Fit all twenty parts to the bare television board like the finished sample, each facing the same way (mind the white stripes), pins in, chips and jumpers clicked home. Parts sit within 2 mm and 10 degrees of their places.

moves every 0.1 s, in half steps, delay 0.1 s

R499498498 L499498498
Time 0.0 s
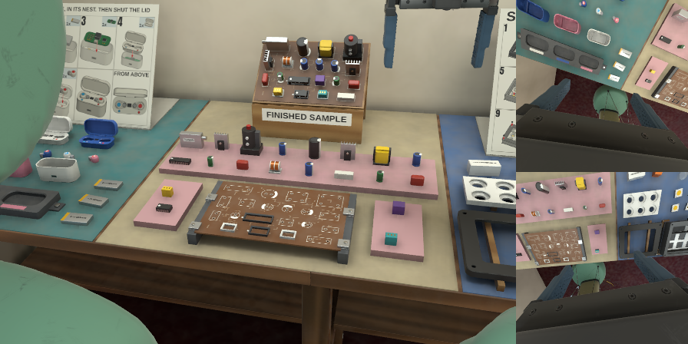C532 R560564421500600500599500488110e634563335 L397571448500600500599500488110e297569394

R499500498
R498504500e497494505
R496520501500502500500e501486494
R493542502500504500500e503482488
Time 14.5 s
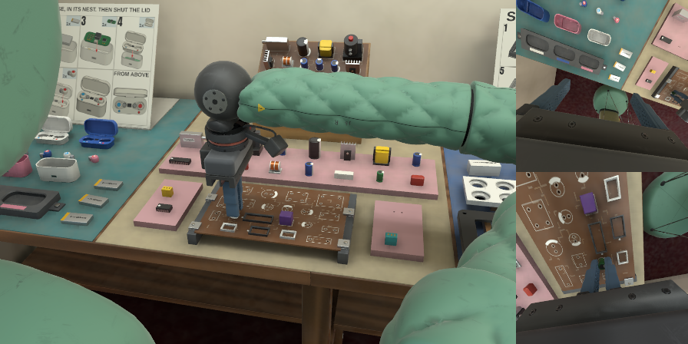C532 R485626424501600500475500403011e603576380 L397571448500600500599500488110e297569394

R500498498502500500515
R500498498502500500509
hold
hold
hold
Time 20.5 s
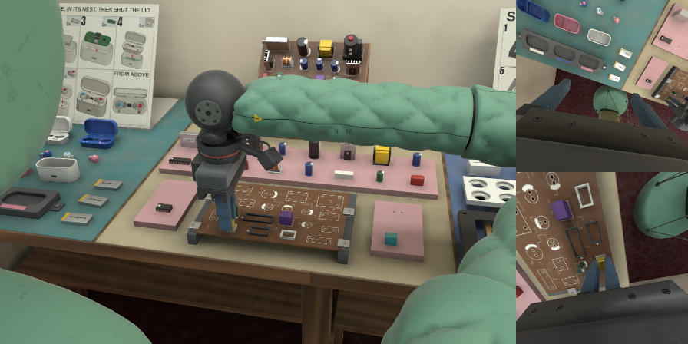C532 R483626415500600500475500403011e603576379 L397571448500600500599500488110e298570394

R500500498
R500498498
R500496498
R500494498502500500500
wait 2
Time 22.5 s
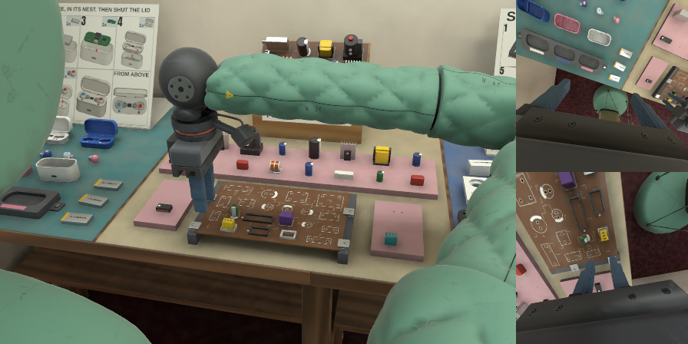C532 R471619422500600500475500403028e592573389 L397571448500600500599500488110e298570394

R427522546e425510548
R437524538
R464520522
R486510509
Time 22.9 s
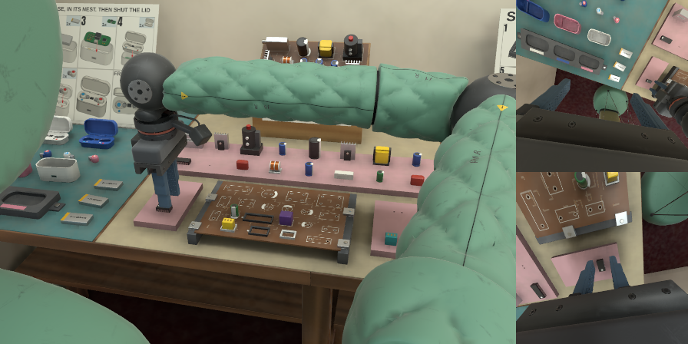C532 R455625433501600500475500403028e576575399 L397571448500600500599500487110e298570394

R498504501
hold
R500498498
hold
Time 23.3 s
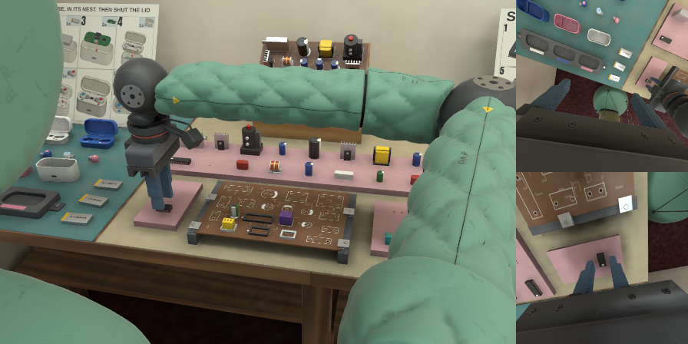C532 R453626434500600500475500403028e574576400 L397571448500600500599500488110e298570394

hold
R502502499
R502506499
R502508499
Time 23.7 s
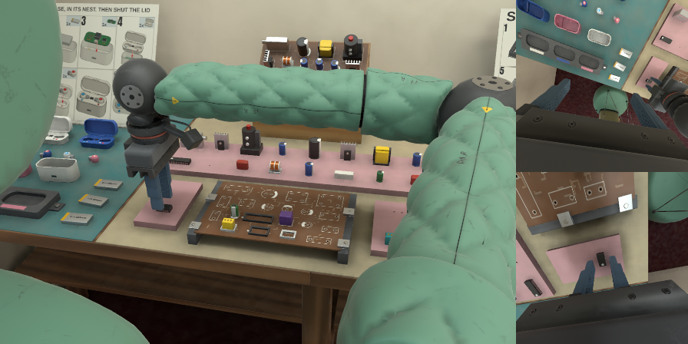C532 R453627434500600500475500403028e574576400 L397571448500600500599500488110e298570394

R500508498
R500506498
R501502496
hold
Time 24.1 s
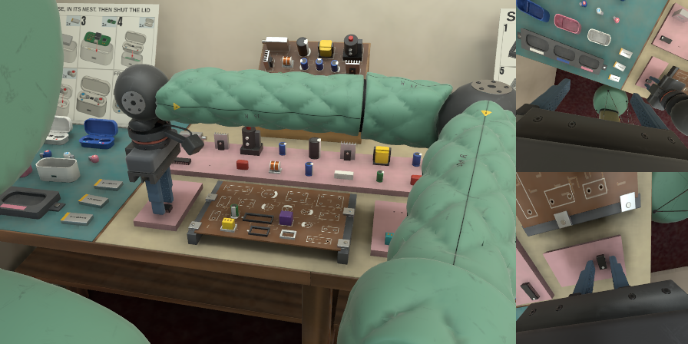C532 R453629434500600500475500403028e574577400 L397571448500600500599500488110e298570394

hold
R502498499500500500472
hold
hold
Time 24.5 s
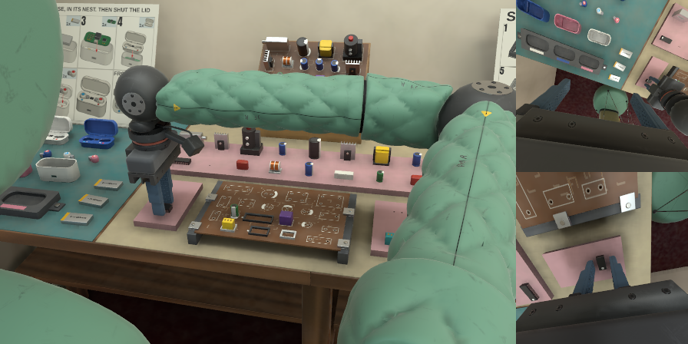C532 R453629434500600500475500403024e574577400 L397571448500600500599500488110e298570394

R500496498
hold
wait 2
R505482495
R514466491
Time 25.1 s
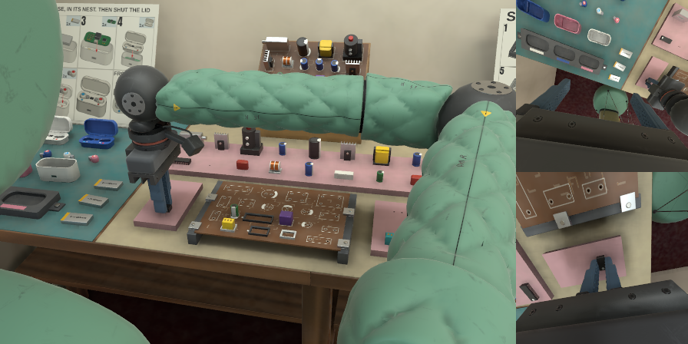C532 R453629434500600500475500403013e574577400 L397571448500600500599500488110e298570394

R539450476
R565446462
R592454452
R606470444
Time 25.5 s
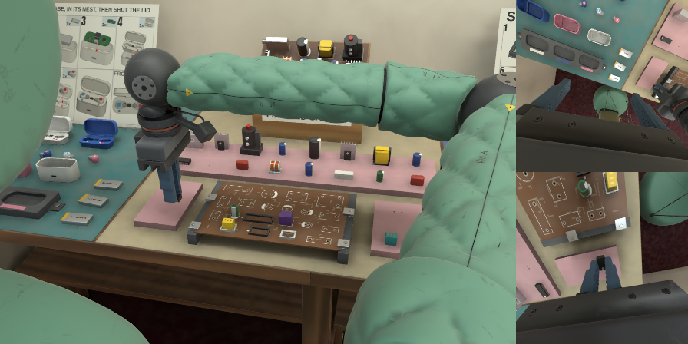C532 R461620430500600501475501403013e582573396 L397571448500600500599500488110e298570394

R612488439e599500425
R609502440
R595518449
R576530459
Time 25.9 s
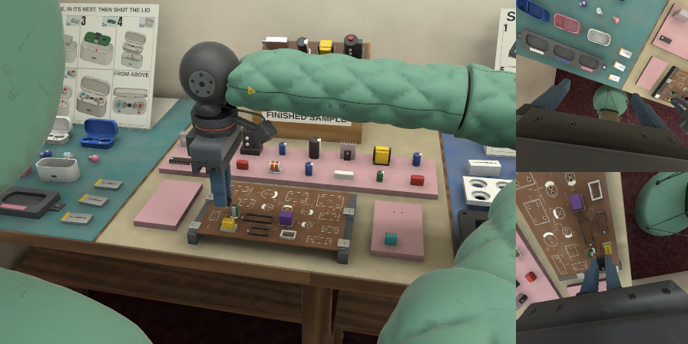C532 R484617418500600501475501403013e604572379 L397571448500600500599500488110e298570394

R547530474
R522522487
R506512493
hold
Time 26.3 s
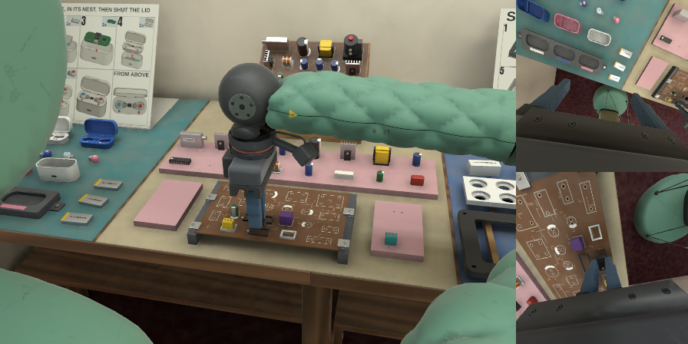C532 R495623412500600500475500403013e613576369 L397571448500600500599500488110e297570394

hold
hold
R502500499
R502504499
R502506499
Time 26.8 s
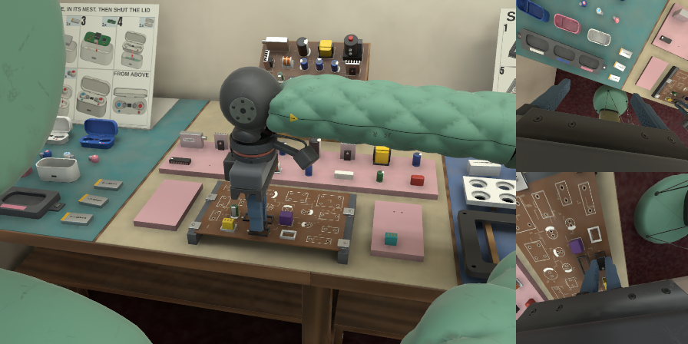C532 R496624411500600500475500403013e613576369 L397571448500600500599500488110e298570394

R500506498
R500508498
R500508498
hold
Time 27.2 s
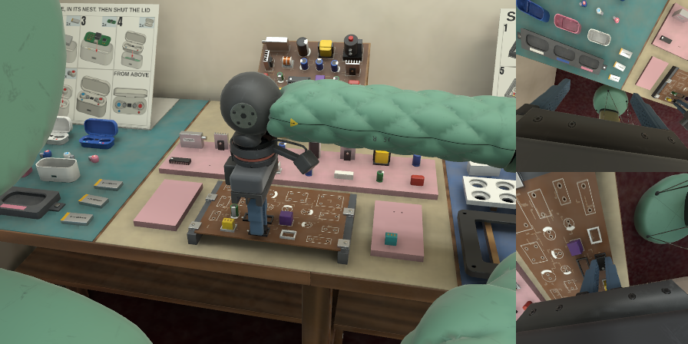C532 R495626412500600500475500403013e613578369 L397571448500600500599500488110e298570394

hold
R500500498
R500496498
hold
R500494498
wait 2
R500494498500500500514
R500494498500500500508
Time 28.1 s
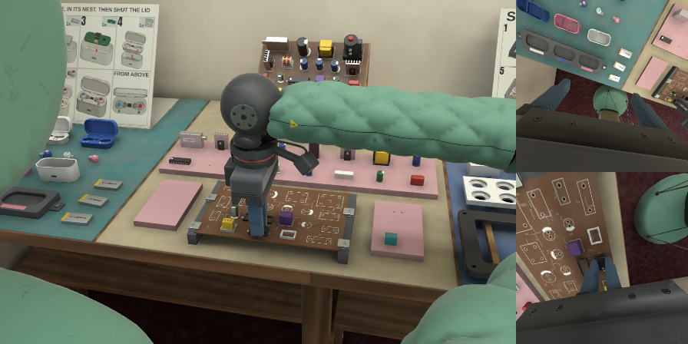C532 R496626412500600500475500403013e613578369 L397571448500600500599500488110e298570394

hold
hold
hold
hold
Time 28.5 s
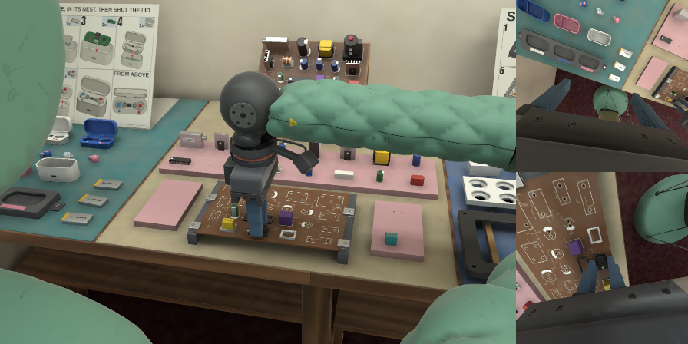C532 R495626412501600500475500403021e613577369 L397571448500600500599500488110e298570394

R503486503
R503476511502500500511
R506478536e494492509
R511484564e484492517
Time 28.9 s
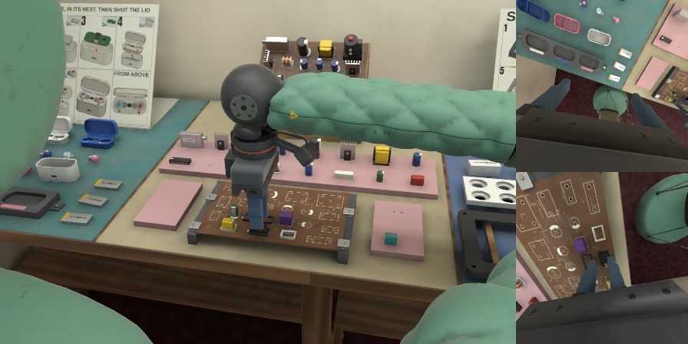C532 R496623414500600501475501403030e613576369 L397571448500600500599500488110e298570394

R517492591e480502522
R519500608e474510529
R519500618e467506533
R520500622500500500500e461506540
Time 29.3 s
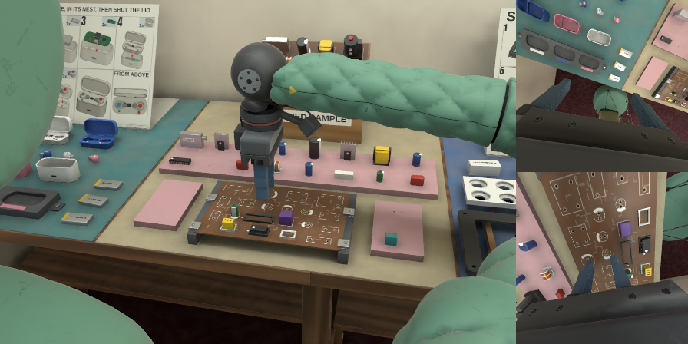C532 R499622436500600500475500403032e610575373 L397571448500600500599500488110e298570394

R518500611e462508536
R517500599e462506536
R515502574e468508529
R509498549e474504522
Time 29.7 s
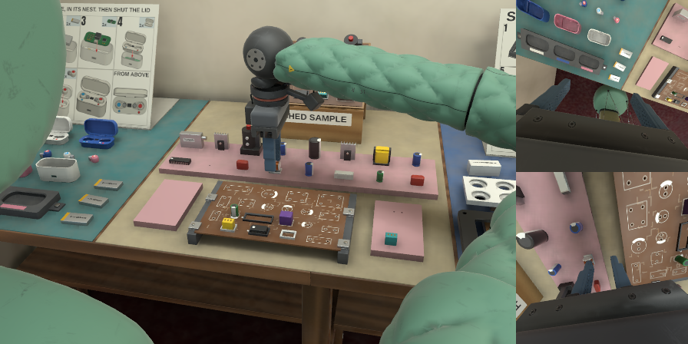C532 R503623459500600499475499403032e602576380 L397571448500600500599500488110e298570394

R506500524e484508515
Re492508506
hold
hold
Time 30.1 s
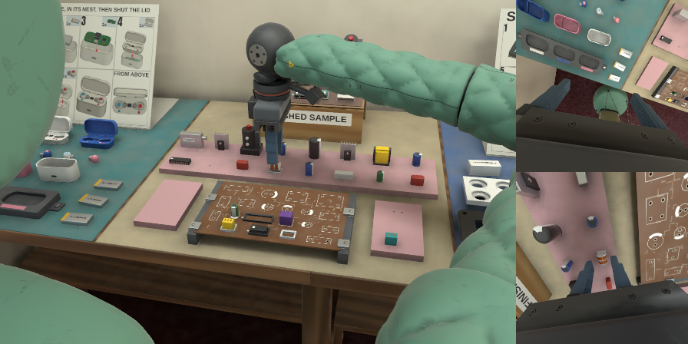C532 R504623464500600500475500403032e600575382 L397571448500600500599500488110e297570394

hold
R500504498
R500512498
R500520498
R500520498
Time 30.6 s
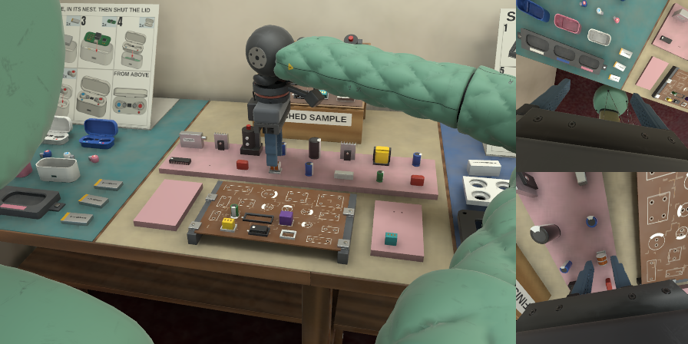C532 R504625464500600500475500403032e600576382 L397571448500600500599500488110e297570394

R502514499
R502508499
hold
hold
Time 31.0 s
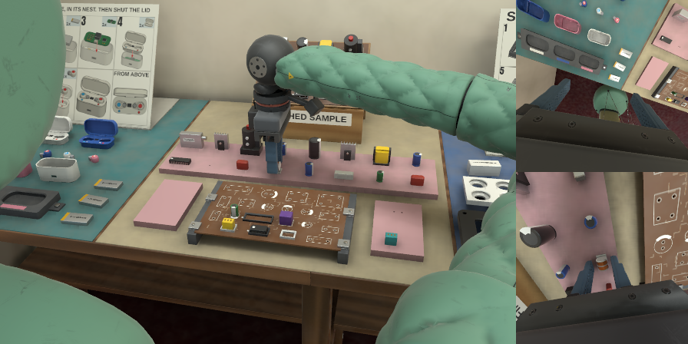C532 R504629464500600500475500403032e600578382 L397571448500600500599500488110e297570394

R501498496500500502468
hold
hold
hold
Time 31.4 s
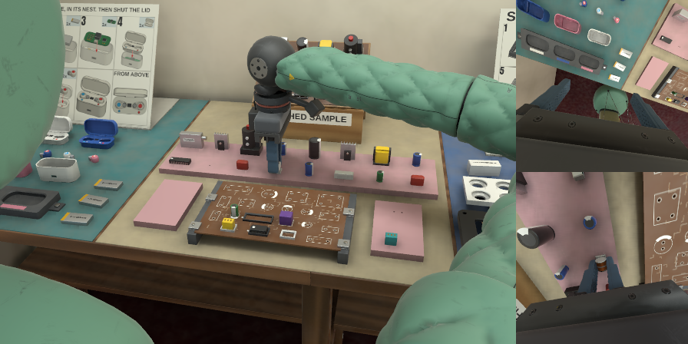C532 R504629464500600500475500403017e600578382 L397571448500600500599500488110e297570394

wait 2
R500490498
R501480496
R496470483
R488464466
